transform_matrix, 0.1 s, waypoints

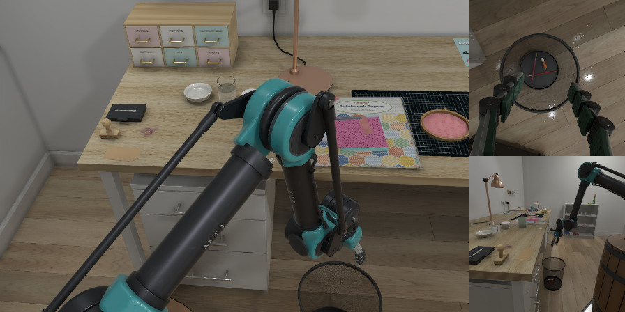R 871 11 513, 27 2 -96, 17 -99 3, 66. Camera 200 -436 1603, 42 60 -67, 78 -62 -6
matrix: 0.947 0.169 0.274 0.871 0.170 -0.985 0.020 0.011 0.274 0.027 -0.961 0.513; gripper: 0.066

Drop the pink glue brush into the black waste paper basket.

matrix: 0.946 0.170 0.277 0.856 0.171 -0.985 0.020 0.011 0.276 0.028 -0.961 0.541; gripper: 0.112
